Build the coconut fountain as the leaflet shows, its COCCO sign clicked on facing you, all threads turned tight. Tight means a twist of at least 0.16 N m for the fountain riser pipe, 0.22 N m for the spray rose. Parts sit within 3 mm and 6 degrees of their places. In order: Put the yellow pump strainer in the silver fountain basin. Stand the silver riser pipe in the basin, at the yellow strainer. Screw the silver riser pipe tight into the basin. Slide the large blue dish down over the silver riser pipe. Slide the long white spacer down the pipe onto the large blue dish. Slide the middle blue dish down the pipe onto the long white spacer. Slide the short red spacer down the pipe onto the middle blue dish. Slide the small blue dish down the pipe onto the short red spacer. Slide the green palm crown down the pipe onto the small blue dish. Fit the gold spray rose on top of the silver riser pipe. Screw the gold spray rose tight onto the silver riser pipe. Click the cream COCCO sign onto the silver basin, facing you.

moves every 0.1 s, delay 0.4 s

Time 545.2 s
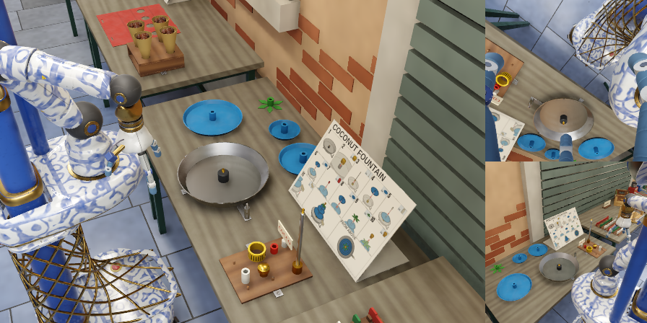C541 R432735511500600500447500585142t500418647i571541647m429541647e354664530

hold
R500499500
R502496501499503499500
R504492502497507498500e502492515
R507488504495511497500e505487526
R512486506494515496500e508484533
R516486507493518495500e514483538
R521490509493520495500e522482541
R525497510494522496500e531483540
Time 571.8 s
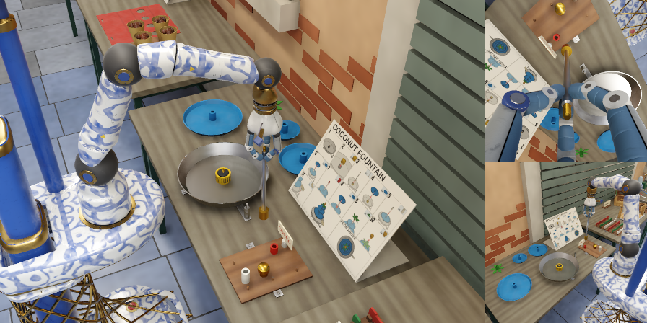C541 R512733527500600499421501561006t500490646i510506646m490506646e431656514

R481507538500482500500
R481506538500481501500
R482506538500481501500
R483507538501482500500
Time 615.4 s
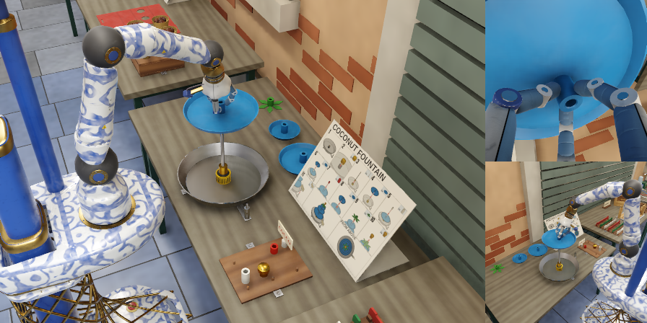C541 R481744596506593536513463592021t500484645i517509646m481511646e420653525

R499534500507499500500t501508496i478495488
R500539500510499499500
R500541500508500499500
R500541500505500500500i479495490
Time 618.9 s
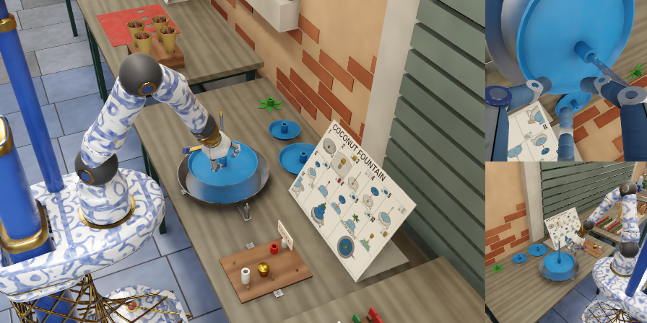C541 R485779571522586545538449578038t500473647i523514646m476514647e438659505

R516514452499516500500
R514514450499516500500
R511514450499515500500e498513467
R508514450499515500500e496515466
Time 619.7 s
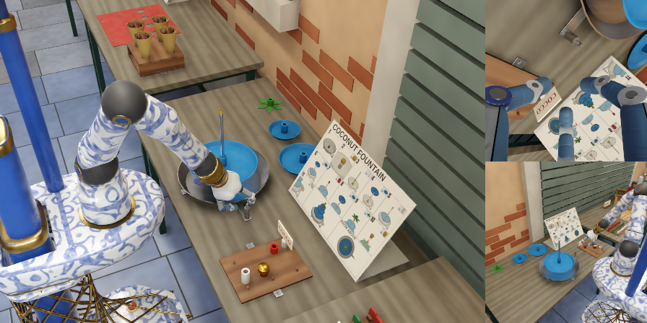C541 R498787528540587529571450550038t500473647i523514646m476514647e436667480

R500512453499517500500
R498511457499514500500e488513478
R498508468499510500500e490510483
R499504480500507500500e494506491
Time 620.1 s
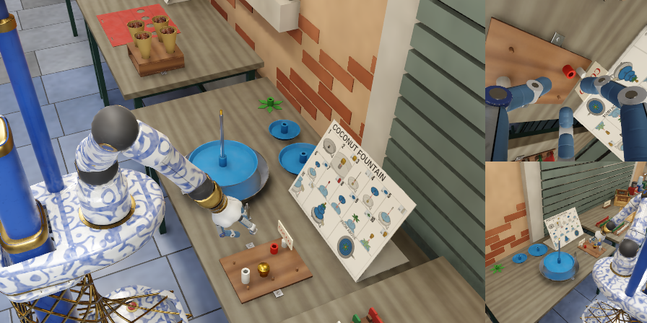C541 R500794503547587516582450528038t500473647i523514646m476514647e431672468

R500502491e497502497
Re499501499
hold
hold
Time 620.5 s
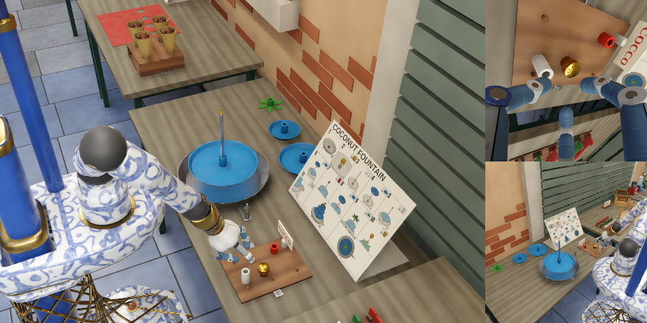C541 R500797489549587509586450515038t500473647i523514646m476514647e427676461

hold
R500511501
R500522502
R500529501
R500530501
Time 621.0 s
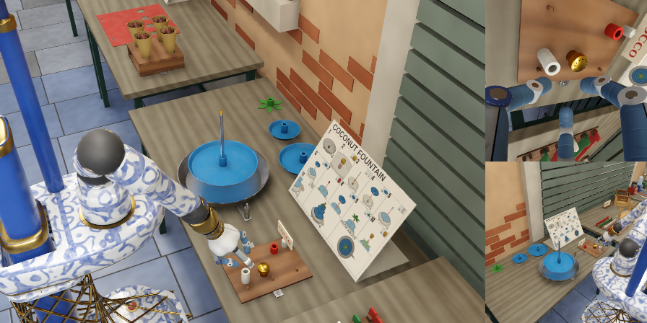C541 R500797488549587508586450513038t500473647i523514646m476514647e427677460

R500525501500501499500
R500519500
R499511500
hold
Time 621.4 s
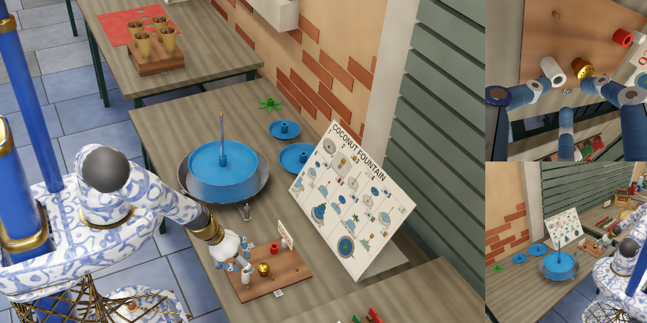C541 R500807488549587508586451514038t500473647i523514646m476514647e431690451

hold
R500499500
hold
hold
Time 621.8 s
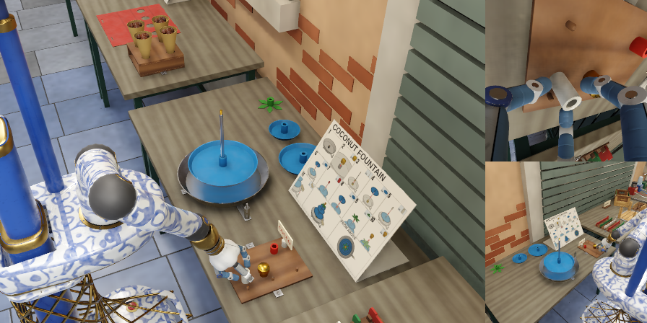C541 R500814489550586508585450513038t500473647i523514646m476514647e432697447

Rt500505500i496498500m505497500
hold
Rt500505500i496498500m505497500
Rt500505500i496498500m505497500
Rt500505500i496498500m505497500
Rt500505500i496498500m505497500
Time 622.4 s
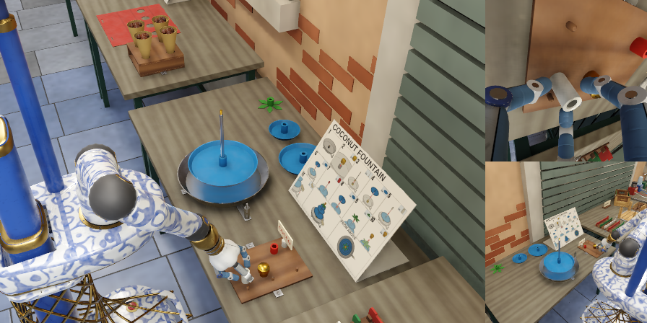C541 R500814489550586508586450513032t500476647i521512646m479512647e432696447

Rt500505500i501500500m501500500
Rt500503498i496497498m505497497
Rt500507496i489493495m512493494
Rt500511494i483490491m517490490
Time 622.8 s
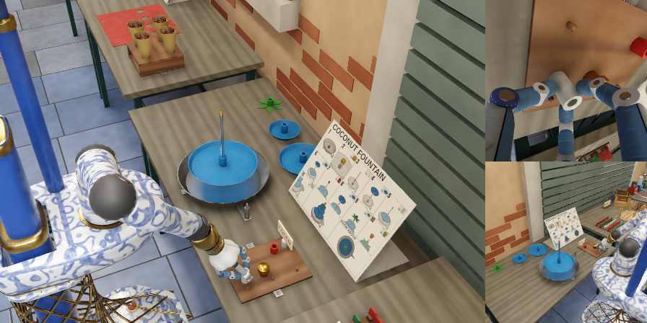C541 R500814489550586508585450513023t500481647i518511647m483509647e432696447

R500494500t500512494i483491491
R500482500i483492491
R501470504499498500500t500511495i484493492e494465521
R503460509499495501500e494454533
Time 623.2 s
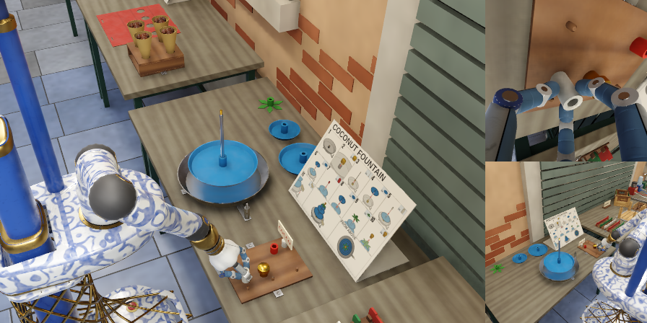C541 R500814489550586508586450513019t500483646i517509646m485508646e432696447

R507456518500491501500m516493491e498447547
R509457527500487501500
R510458533500484502500
R511458536500482502500
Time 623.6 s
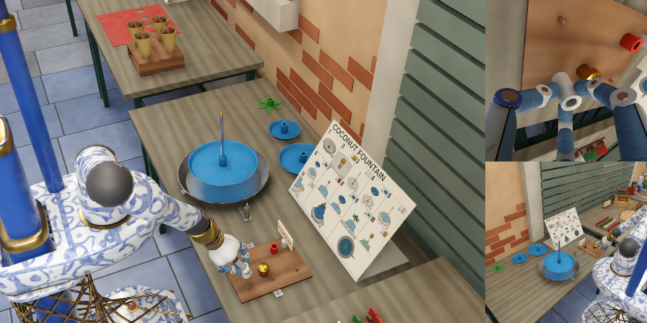C541 R500805490549587508585450515018t500484646i517509646m485507646e430682456

R510457538500482501500t500510495i483493491
R508458539500482501500
R506460539499483501500
R505462540499484501500
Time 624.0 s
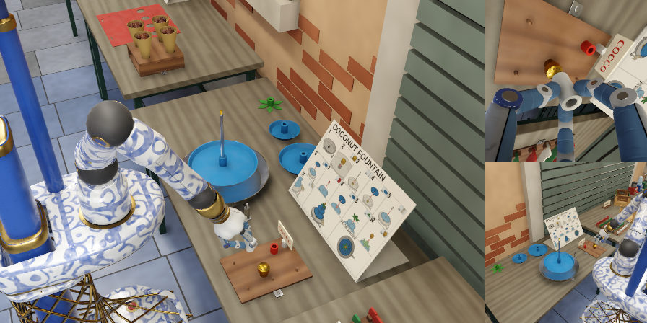C541 R503786502545588517582452532018t500484646i517509646m485508646e431661486

R503463541499485501500m517494491
R502464542500485501500
R501466544500485501500
R499467544499486501500
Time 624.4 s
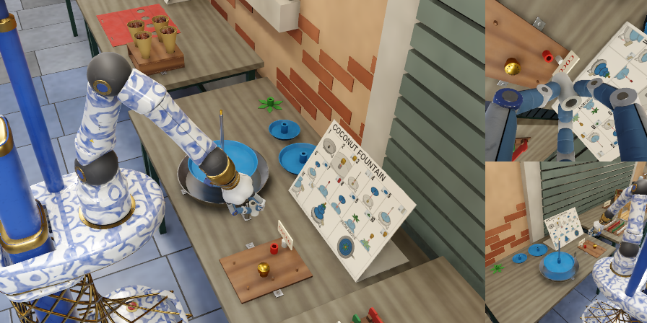C541 R507766521537589528570454555018t500484646i516509646m485507646e425654506

R497468546499486501500
R496470547500485501500
R494472547500484501500
R491474547500484501500
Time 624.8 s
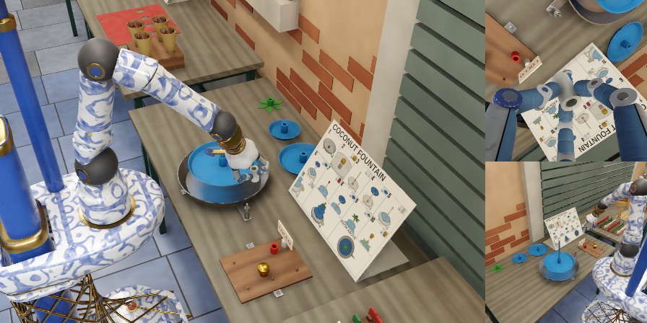C541 R506751540529590533557456570018t500484646i516509646m485508646e419652513

R487476549499484501500i483494491
R484479549499484501500
R480483548500485501500
R475487548500487501500m517495491
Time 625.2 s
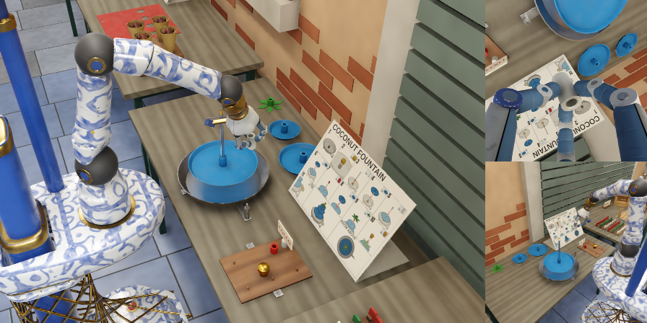C541 R504740558520591537542458580018t500484646i516509646m485508646e418652516

R471493545499488500500
R468498542499489500500
R472504532500491501500
R482512519500493501500
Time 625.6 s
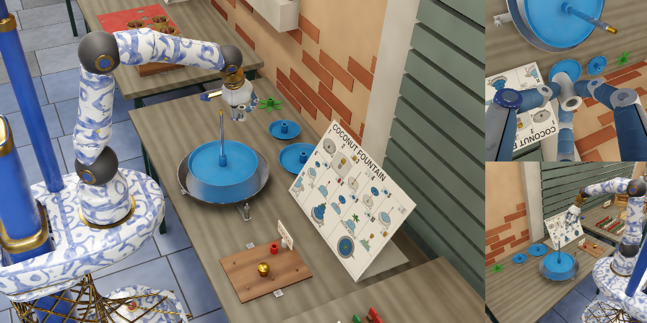C541 R494731582509592539521460589018t500484645i516509646m485508646e420652519

R492512509500495500500
R498506503
hold
hold
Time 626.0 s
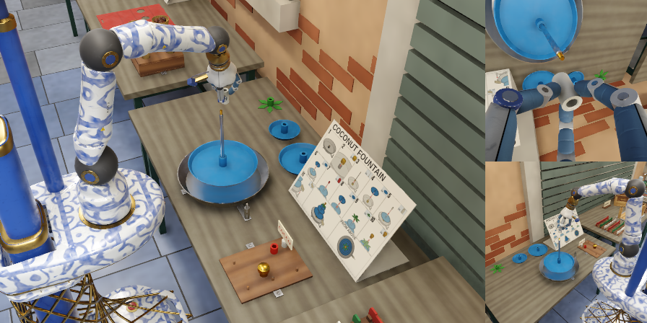C541 R483732596504592538510462592018t500485645i516510646m485508646e421652521

hold
R501509499500500501500
R501518498
R501519498
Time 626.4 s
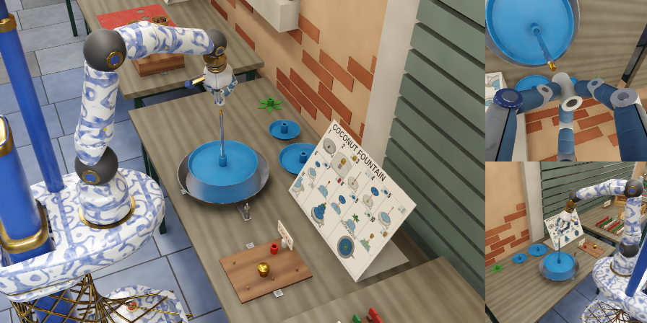C541 R482735597503592538507462592018t500485645i516510646m485508646e422653521

R500516499t500509496i482494491m518494491
R500515500
R500516500
R500519499
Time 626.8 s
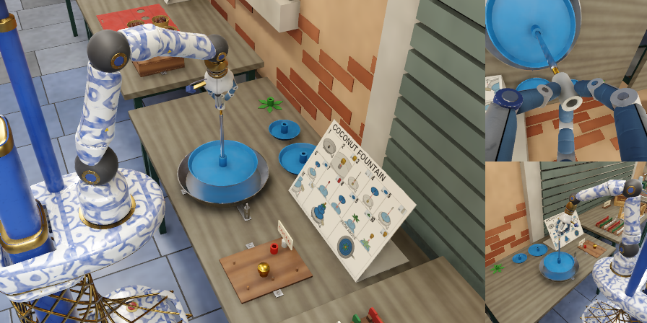C541 R482740596502592538507462592018t500485645i516510646m485508646e424653521

R500525499501500500500e515505496
R500532500506500499500
R500538499509500499500
R500541500508500499500
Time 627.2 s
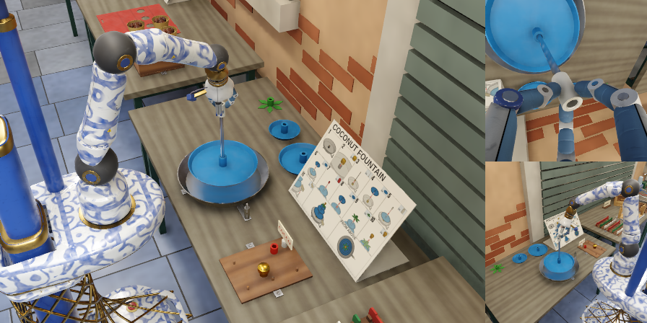C541 R482748596502592538507462592018t500485645i516510646m485509646e428654521

R500541500506500499500
R500541500504501499500
R500541501
R501539501
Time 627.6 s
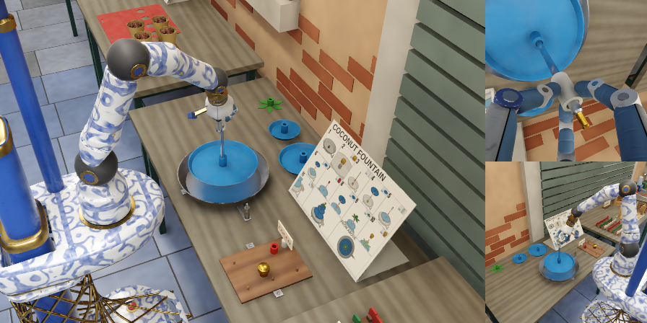C541 R482764596503588547507453588018t500485645i516510646m485509646e438658518

R500535501t500507497m518495491
R500528501
R501520502
R500510502
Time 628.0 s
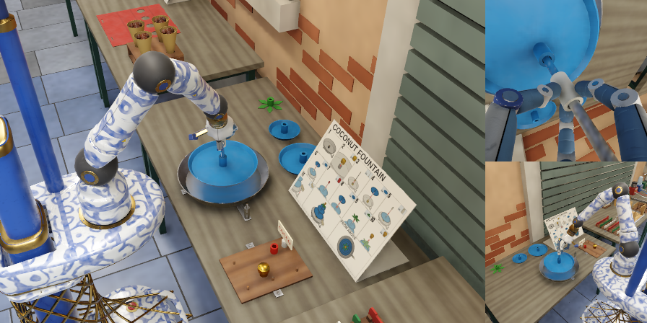C541 R482781596504587550507450586018t500485645i516510646m485509646e452666517

hold
hold
R501502501
Rt500505498i486495493m514495493
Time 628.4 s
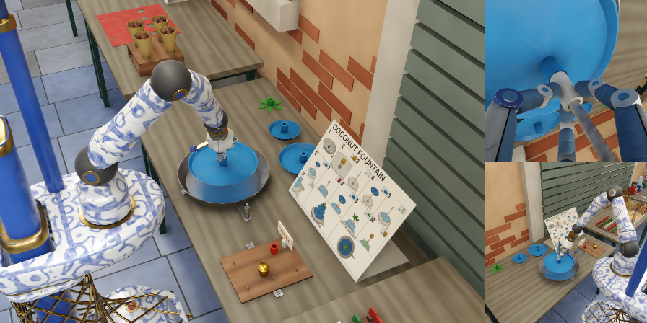C541 R482789596504587550507450586018t500486645i517511646m485510646e458671519

Rt500501499i495498498m505498498
R501501502t500499500i500499500m499500500
Rt500498500i501500500m499500500
Rt500498501i501501500m499501500
Rt500497501i501501500m498501500
R500497501t500493501i504503500m494503500
R500487501t500489501i507504500m493503500
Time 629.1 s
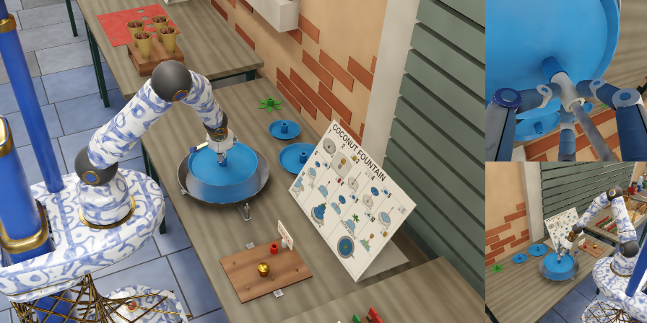C541 R482790596504587550507450586022t500484644i519512646m484511647e458671519

R499475501499499500500t500489501i505502500m494502500
R498462501497498500500t500495501i502500500
R498453503494497501500
R504449506492495501500
